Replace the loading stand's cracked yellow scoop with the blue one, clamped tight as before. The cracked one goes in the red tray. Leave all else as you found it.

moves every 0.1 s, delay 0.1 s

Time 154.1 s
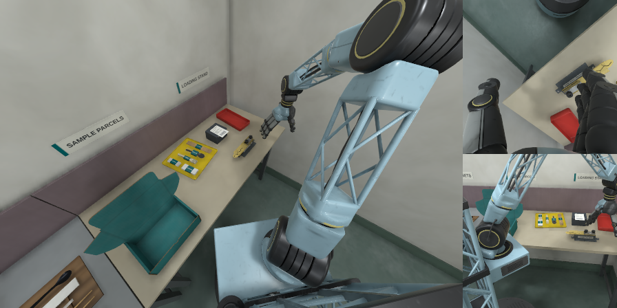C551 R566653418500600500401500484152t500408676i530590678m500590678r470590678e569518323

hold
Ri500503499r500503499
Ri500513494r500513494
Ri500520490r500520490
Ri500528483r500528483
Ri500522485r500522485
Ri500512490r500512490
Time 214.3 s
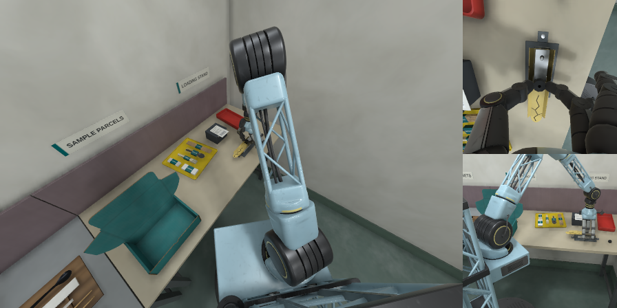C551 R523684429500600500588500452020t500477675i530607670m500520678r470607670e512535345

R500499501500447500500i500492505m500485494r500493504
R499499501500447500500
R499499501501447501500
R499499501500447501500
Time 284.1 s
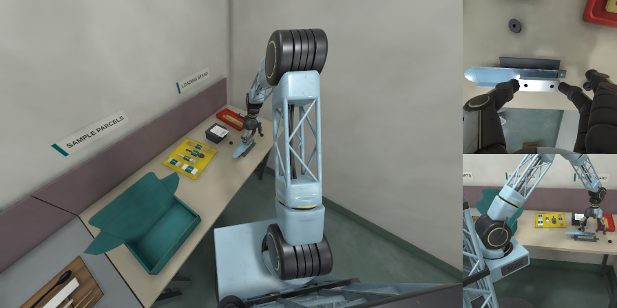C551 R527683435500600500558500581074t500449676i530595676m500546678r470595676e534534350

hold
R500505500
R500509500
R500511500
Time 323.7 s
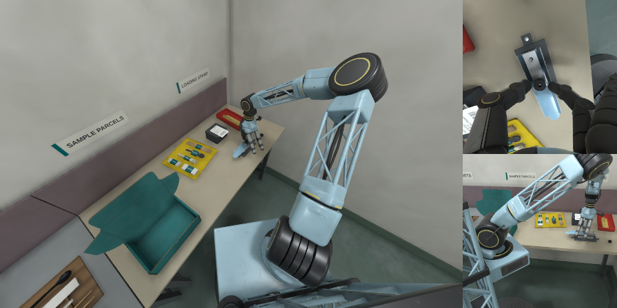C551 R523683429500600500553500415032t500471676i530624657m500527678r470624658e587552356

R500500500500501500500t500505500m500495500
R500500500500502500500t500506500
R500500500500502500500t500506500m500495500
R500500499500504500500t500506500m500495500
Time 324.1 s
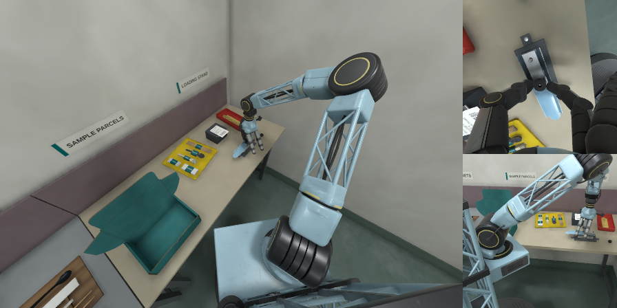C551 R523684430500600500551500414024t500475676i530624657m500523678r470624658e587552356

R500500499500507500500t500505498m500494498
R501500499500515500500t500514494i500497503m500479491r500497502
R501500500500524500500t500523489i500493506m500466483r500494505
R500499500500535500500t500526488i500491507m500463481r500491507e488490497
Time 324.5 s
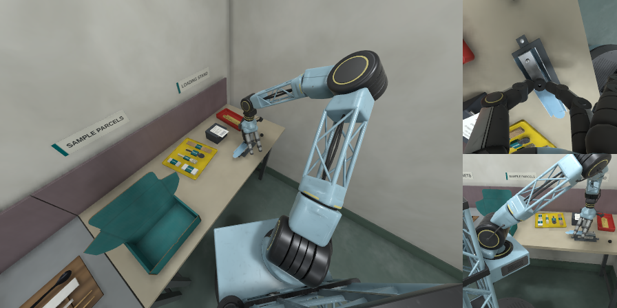C551 R523684429500600500537500407019t500477676i530623658m500519677r470621660e585550356

R500499500500544500500t500526488i500492506r500493506
R501499500500549500500i500492506r500495504
R500499499500550500500i500492505r500497502
R501499499500551500500i500492505
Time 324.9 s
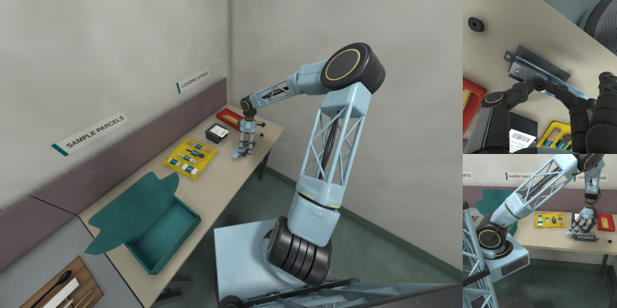C551 R523684430500600500476500403017t500478675i530613666m500519677r470611668e578546355

R501499499500551500500i500492505r500498501
R500499499500551500500i500492505r500498501
R500499499500551500500i500492505r500497502
R500499499500551500500i500494503r500495503
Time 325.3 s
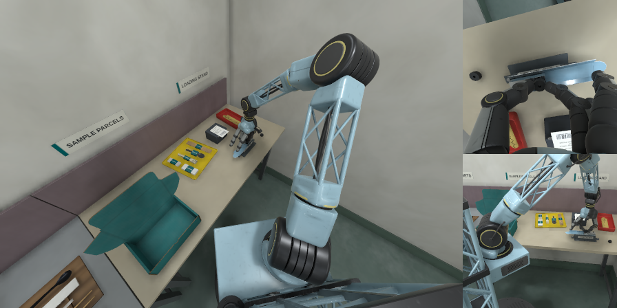C551 R523684430500600500417500444017t500478675i530603673m500519677r470607670e568540353

R500499498500551500500
R500499498499551500500i500498501r500498501
R500499498499551500500i500497501r500498501
R499499499500552500500
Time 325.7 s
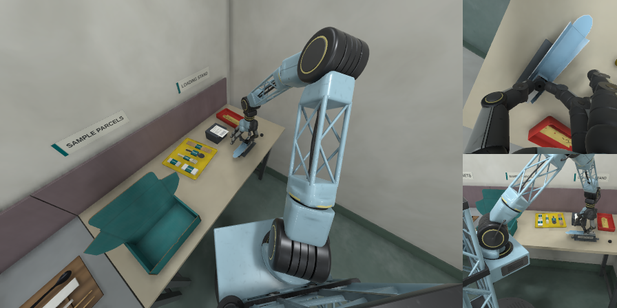C551 R523684430500600500401500513017t500478675i530598675m500519677r470603673e558536351

R499499498500553500500e478493496
R499499498500553500500i500498500r500498501
R499499499500553500500
R499499499500553500500
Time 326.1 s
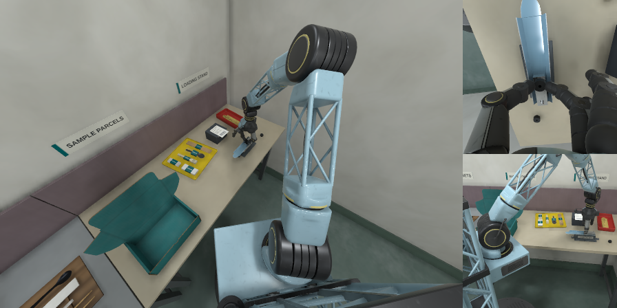C551 R523684429500600500437500578017t500478675i530594676m500519677r470602674e548534350

R498499499500553500500
R498499499499553501500r500498501
R498499499499553501500
R498499499500553500500
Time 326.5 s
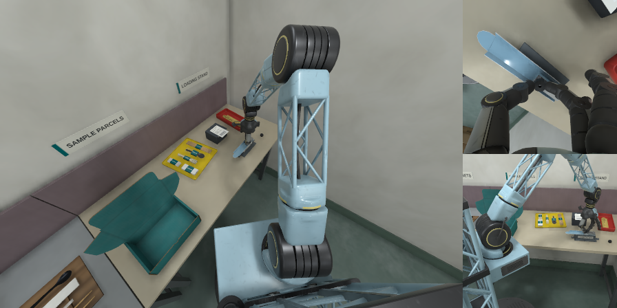C551 R523684429500600500508500600017t500478675i530594676m500519677r470600674e539532349

R498499499500553500500
R498499500500554500500
R498499500499554500500
R498499500499553500500
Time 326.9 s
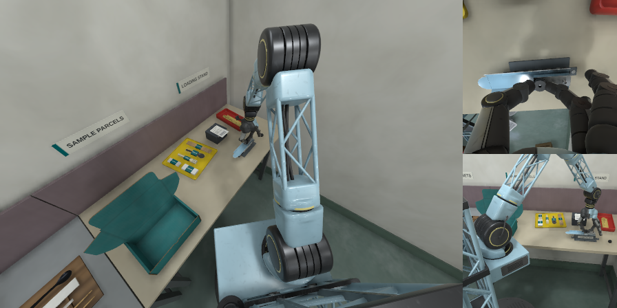C551 R523684429500600500575500566017t500479675i530594676m500519677r470600675e528532347

R499500500500553500500
R499499500500553500500
R499499500500553500500
R499500500500553500500
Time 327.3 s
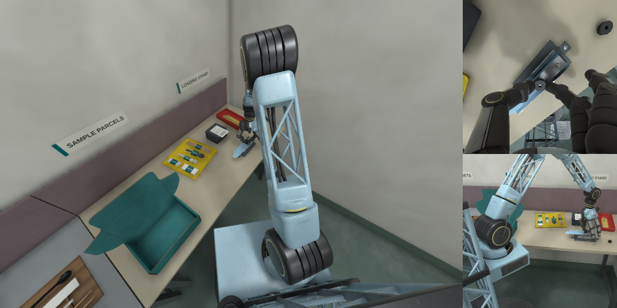C551 R523684429500600500600500496017t500479675i530594676m500519677r470600675e518534346

R499500500500553500500
R499500500500553501500e479507498
R500500500500552501500
R500500500500543500500
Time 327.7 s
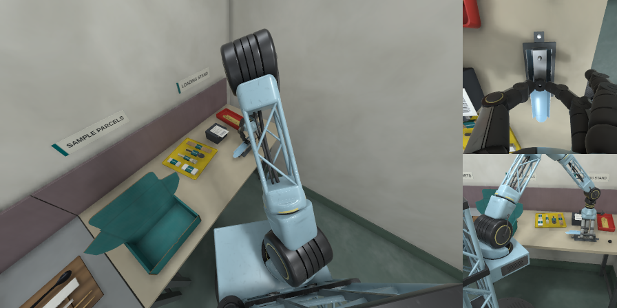C551 R523684429500600500570500428017t500479675i530594676m500519677r470600675e508536345

R500500500499532500500
R500499500500526500500
R501500500500525500500
R500500500500520500500
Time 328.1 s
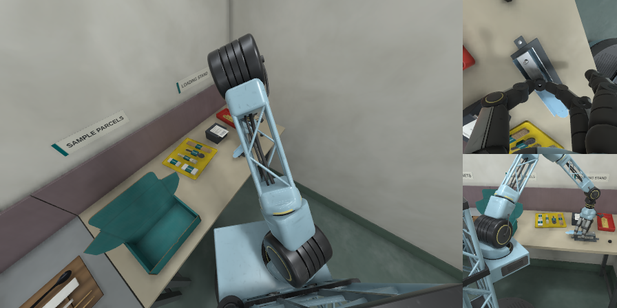C551 R522684429500600500530500405017t500479675i530594676m500519677r470600675e500538344

R500500500500492500500
hold
hold
hold
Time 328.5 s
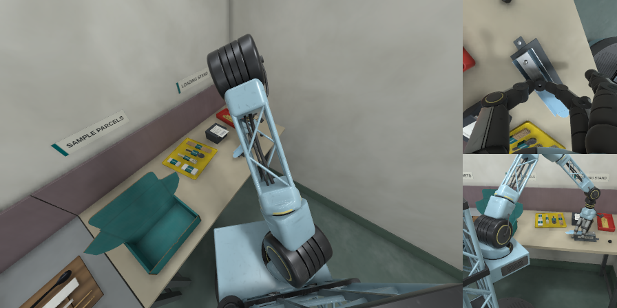C551 R522684429500600500533500406017t500479675i530594676m500519677r470600675e500539344

hold
Rt500514494m500478491
Rt500501500m500498500
Rt500499500m500501500
hold
Rt500500499
R500498500500499500500t500499500m500500499
R500490500500497500500t500496500i500504498m500504500r500503498
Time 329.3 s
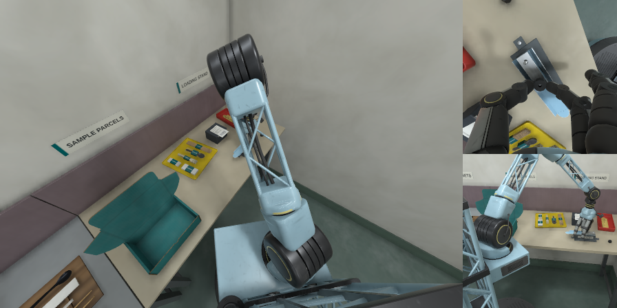C551 R523684429500600500533500406022t500476675i530594676m500521678r470600675e500538344

R501481500500492500500t500492500i500514493m500508500r500514491
R505479504500476500500t500493500i500522488r500516490
R510483509500460500500t500496500i500519489m500504500r500516489
R514491513500453500500i500514491r500513490
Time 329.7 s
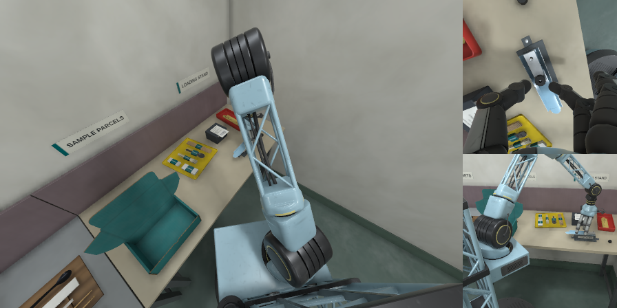C551 R523678430500600500547500412034t500471675i530606670m500528678r470610668e503535342

R515496514501451500500i500510492r500509492
R515500513501451500500i500507494r500506495
R516500514501451500500
R516500514500452500500
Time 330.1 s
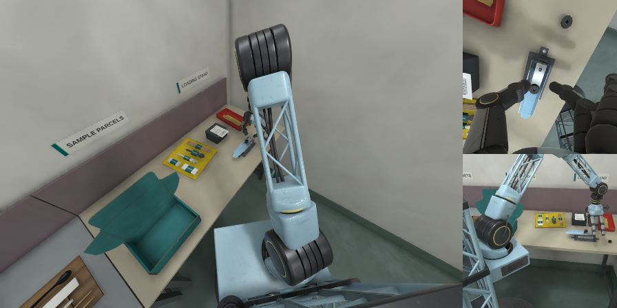C551 R530676436500600500596500471036t500469676i530623659m500529678r470624658e515534345

R516500514500452500500i500501499
R515501514500452500500i500501499
R515501514501451500500
R516500514501451500500r500501499
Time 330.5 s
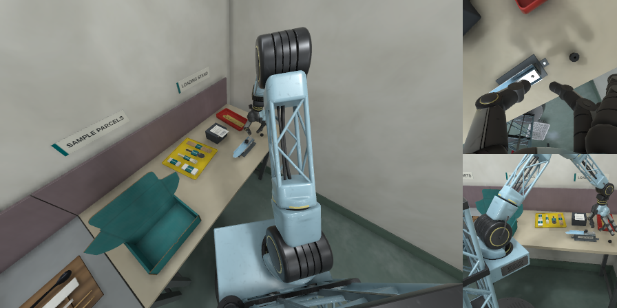C551 R536676442500600500592500539036t500469676i530624657m500529678r470624657e527535350

R516500515501452500500
R516500514500452500500
R515500514500452500500
R515500514501451500500
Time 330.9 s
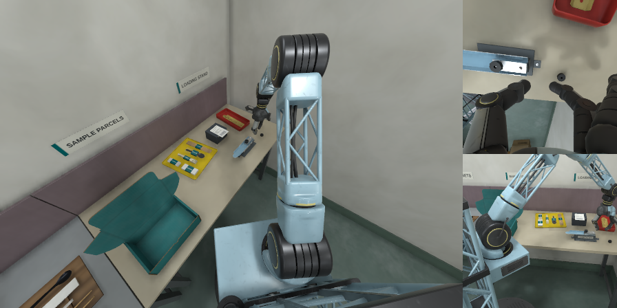C551 R543676448500600500545500589036t500469676i530625657m500529678r470625657e538537354

R516501514501451500500
R516501514501452500500
R515501513500454500500
R514503513500454500500
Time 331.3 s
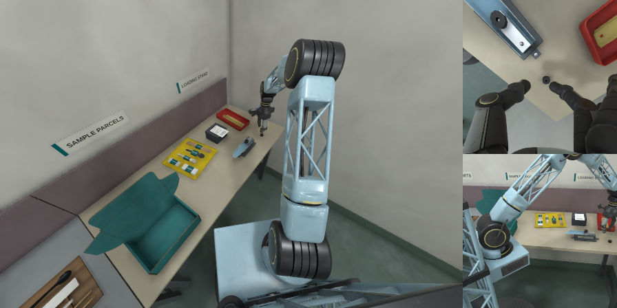C551 R549676454500600500477500597036t500469676i530625657m500529678r470625656e550541357

R513507512501453500500
R511514510501459500500
R507519507501471500500
R503523503500483499500
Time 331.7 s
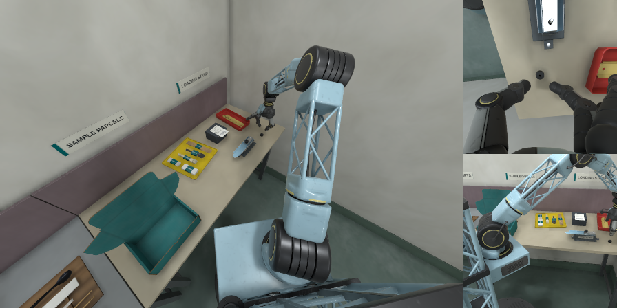C551 R554680458500600500425500566036t500469676i530625657m500529678r470625656e560547361

R501524501
R500519500
R500510500
hold
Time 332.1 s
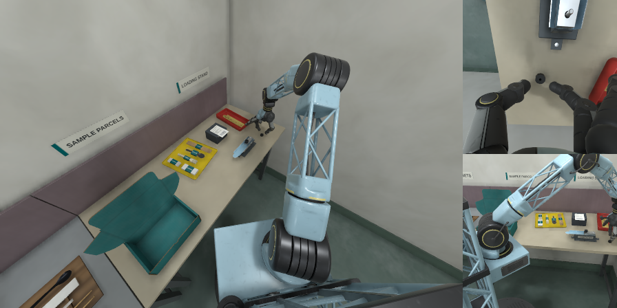C551 R554689459500600500419500558036t500469676i530625657m500529678r470625656e563552364

hold
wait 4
R500510501
R501520503
R501524503
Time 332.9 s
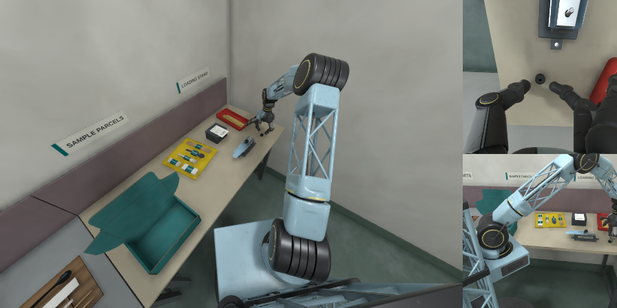C551 R554690459500600500419500559036t500469676i530625657m500529678r470625656e562553365

R501517501
R500509499
hold
hold
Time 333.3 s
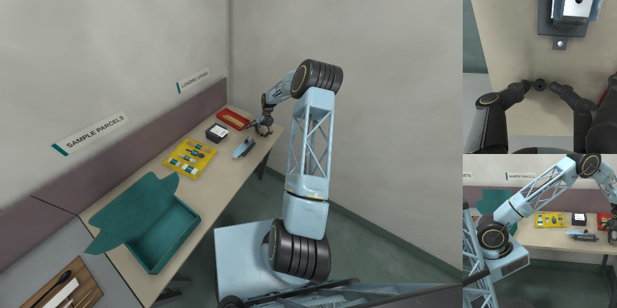C551 R554698460500600500419500559036t500469676i530625657m500529678r470625656e563557368

hold
Rt500503500m500498500
R500500500500499500500t500504500m500496500
Rt500504500
Rt500504500m500496500
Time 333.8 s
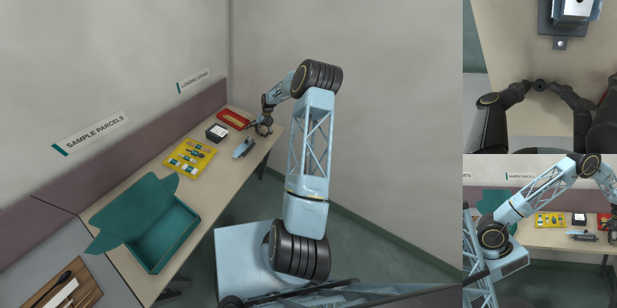C551 R554698460500600500419500558033t500471675i530625657m500527678r470625656e563557368

Rt500504500m500496500
R500499500t500504500m500496500
Rt500504500m500496500
Rt500504500m500496500
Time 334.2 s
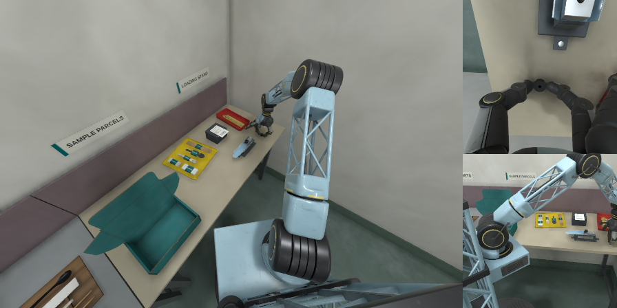C551 R554698460500600500419500558023t500476675i530625657m500523678r470625656e563557368

Rt500501500m500499500r500499501
Rt500503499i500497503m500493498r500496503
R500498500t500507497i500493506m500488495r500493506
R500489500t500508497i500493506m500486495r500493506
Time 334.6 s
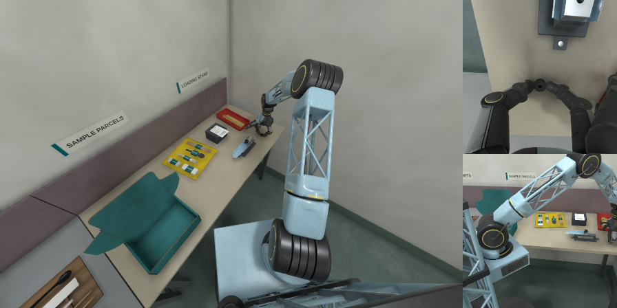C551 R554698460500600500419500558020t500477676i530624658m500521678r470623659e563557368

R500478500t500509497i500492506m500486495r500492506
R500464500i500492506r500492506
R499457499500498501500i500492506r500492506e505480484
R497460497500487500500i500492505r500492505
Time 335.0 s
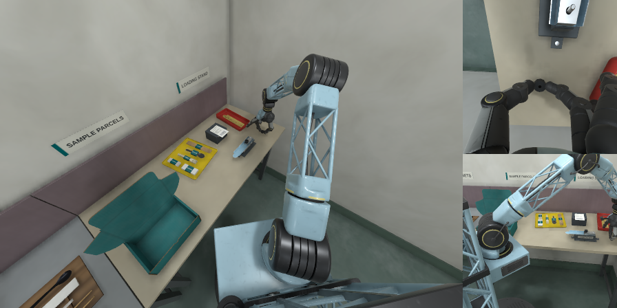C551 R555687460500600500418500558019t500478675i530614666m500520677r470613666e563553365

R495471494500475500500i500492505r500492505
R489483491500462500500i500492505r500492505
R485489488500453500500i500492505r500492505
R483494486500448499500i500492504r500492504
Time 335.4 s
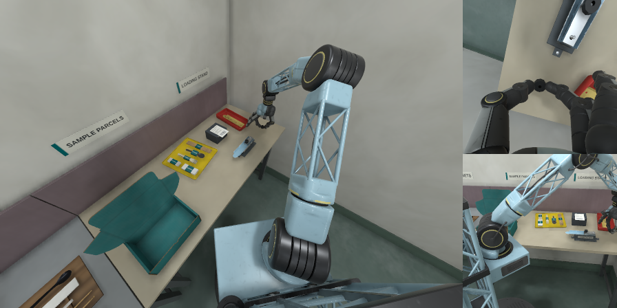C551 R551676457500600501402500520019t500478675i530604672m500520677r470604672e566546359

R482498485500446499500
R481500484500445500500
R481500484499445500500i500496502r500497501
R481499484500445500500
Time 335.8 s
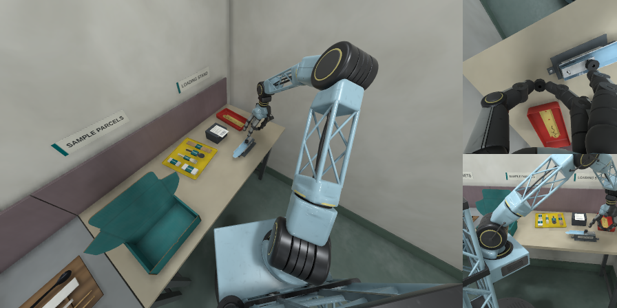C551 R544675451500600501416500446019t500478675i530597675m500520677r470597675e572544356

R480500484500446500500
R482500483500446500500
R481500484500446500500e519507499
R482504486500448500500
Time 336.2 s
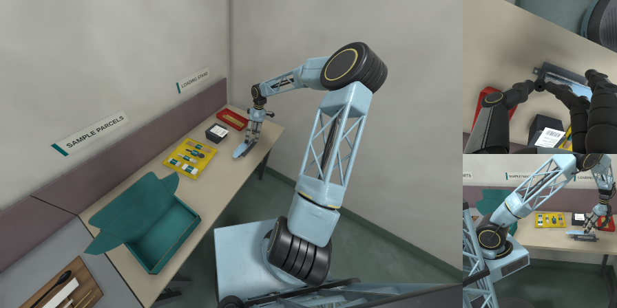C551 R536675444500600501479501402019t500478675i530594677m500520677r470595676e578545354

R485508487500452500500
R491512492500467500500
R496514497499483500500
R499510500499494501500
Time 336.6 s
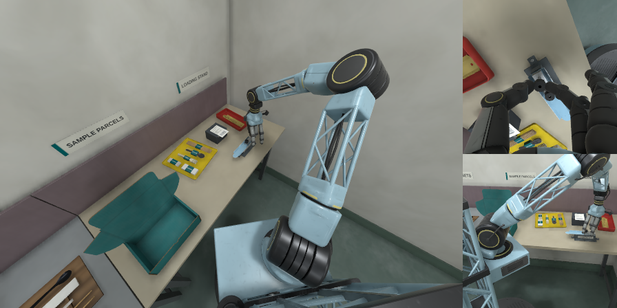C551 R531678440500600501536500407019t500478675i530594677m500520677r470595676e584549355

hold
R501500500501500500500
hold
R500500500
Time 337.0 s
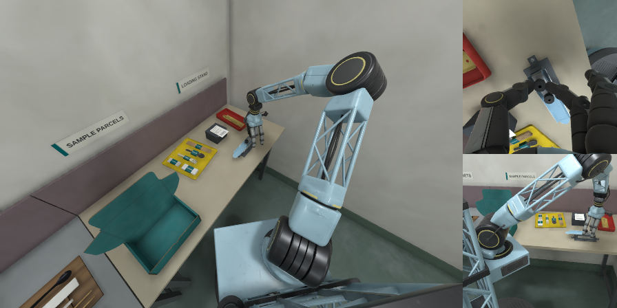C551 R531681440500600500539500408019t500478675i530594677m500520677r470595676e585551357

hold
R499499500
R499500501
R499501501
R500503500
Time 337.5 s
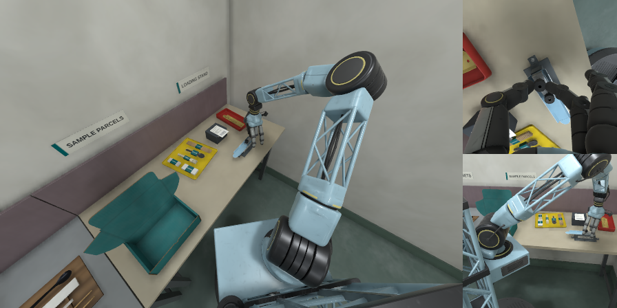C551 R531680440500600500539500408019t500478675i530594677m500520677r470595676e585551357

R500504500
R500505500
R500505500
R500505500
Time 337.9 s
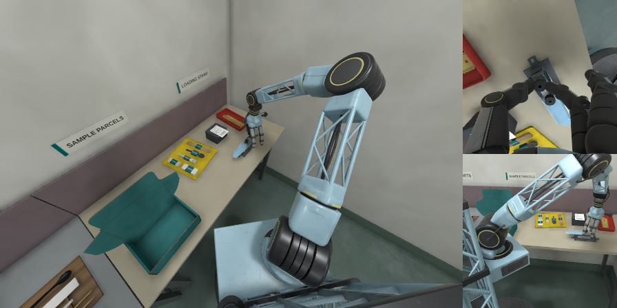C551 R531682440500600500539500408019t500478675i530594677m500520677r470595676e585552357

hold
hold
R500500500
hold
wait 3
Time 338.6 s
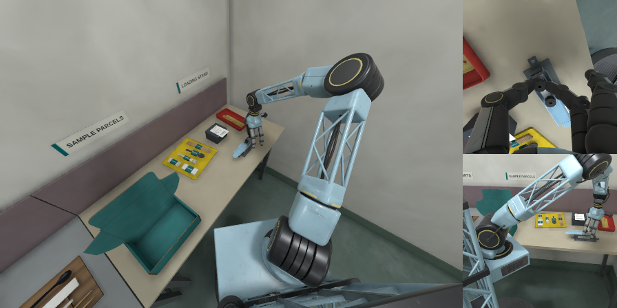C551 R531683440500600500539500408019t500478675i530594677m500520677r470595676e585552358

hold
R499500500500503500500
R499500500500508500500
R500500500500517500500
R500500500500526500500
R500500500500537500500
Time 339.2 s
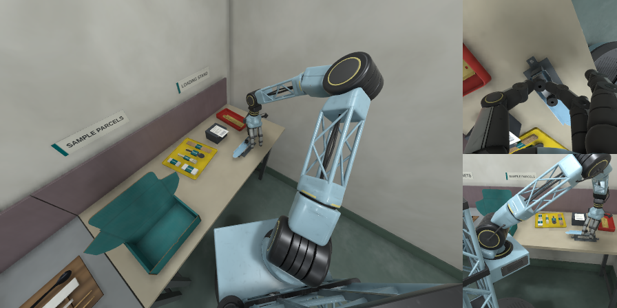C551 R530683440500600500528500404019t500478675i530594677m500520677r470595676e583551358

R500500500500545500500
R500500500500549500500
R500500500500549500500
R500500500500549500500
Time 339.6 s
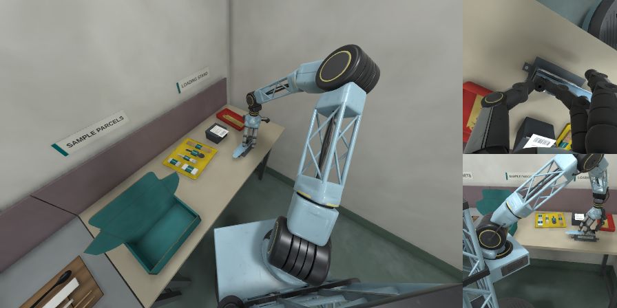C551 R531683440500600500469500405019t500478675i530594677m500520677r470595676e575546357

R500500500500549500500
R501500499500550500500
R500500499500551501500
R500500499500551501500
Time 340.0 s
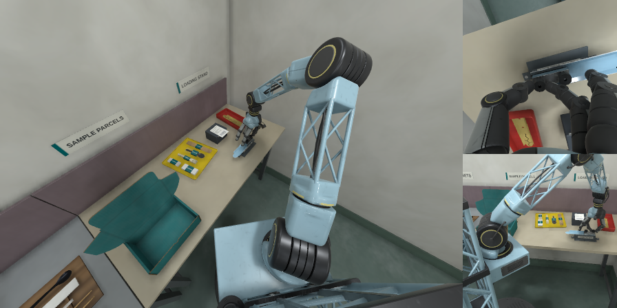C551 R531683440500600501414501449019t500478675i530594677m500520677r470595676e565542355

R500501500499551500500
R500501499499552500500
R500500499499552500500
R500500499500551500500
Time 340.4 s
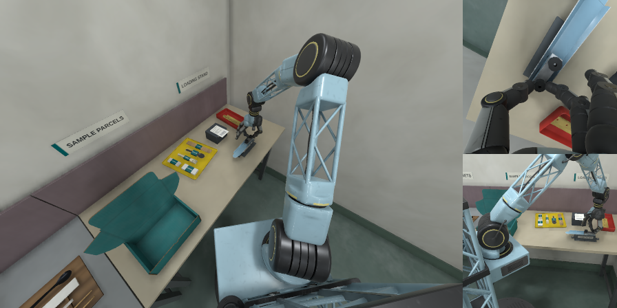C551 R531683440500600500402500520019t500478675i530594677m500520677r470595676e556539355

R500501499500551500500
R500500499500552500500
R500501499499552500500
R500501499499552500500
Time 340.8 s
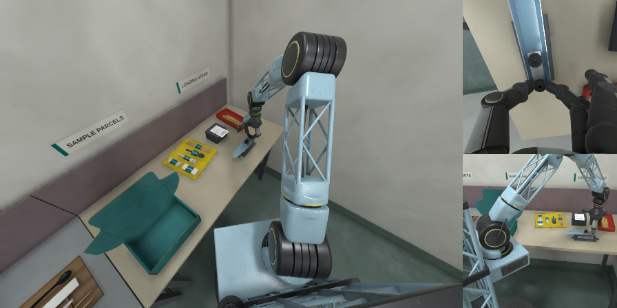C551 R531683440500600500441500581019t500478675i530594677m500520677r470595676e546537354

R500501499500551500500
R500501499500551500500
R499501499500551500500
R500501499499552500500
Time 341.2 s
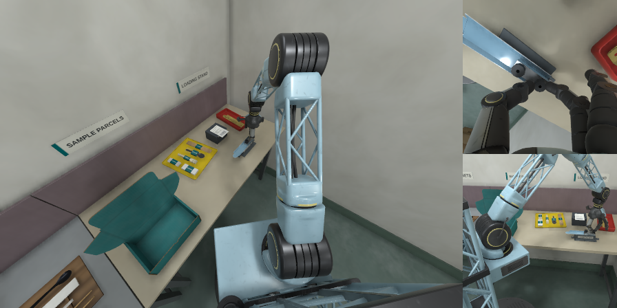C551 R531683440500600500512500599019t500478675i530594677m500520677r470595676e536536353

R500501499499552500500
R500501499500552500500
R499501499500551500500e480502499
R499501499500551500500
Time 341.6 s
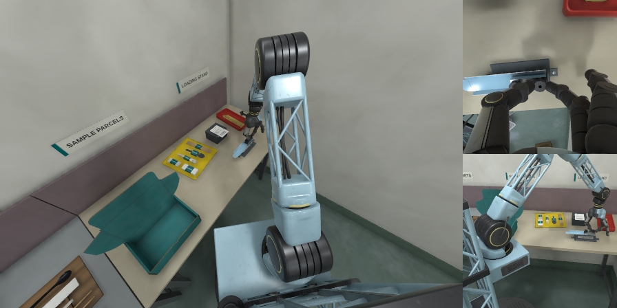C551 R531683440500600500576500565019t500478675i530594677m500520677r470595676e526537352

R500501499499552501500
R500501499500552501500
R500501499500551500500
R500501499499551500500
